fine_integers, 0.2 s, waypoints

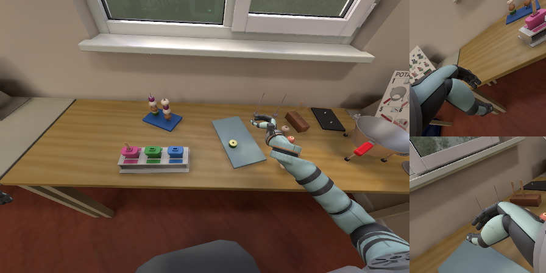R 557 -328 137, 83 46 -33, 49 -87 2, 17, tips 13 24 104, 18 54 105, 4 54 105. L 354 449 133, 3 -13 -99, -99 -11 -1, 45, tips 13 -10 104, 18 -68 105, 4 -68 105. Base. Head -12 40. Camera 164 -17 551, 63 -16 -76, -20 -98 4
55668,-32756,13716,-22764,-6128,-16233,1747,1295,2429,10396,1819,5444,10544,364,5427,10499,35424,44929,13324,22763,-20354,1674,4537,1280,-1025,10432,1763,-6818,10516,379,-6826,10463,0,0,0,-2094,6997

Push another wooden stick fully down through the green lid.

56095,-38308,13477,-23399,-5109,-16652,1745,1273,2486,10400,1817,5450,10543,366,5433,10496,35414,44915,13308,22763,-20349,1664,4533,1281,-999,10432,1767,-6829,10515,384,-6749,10457,-9,13,2,-2088,6996
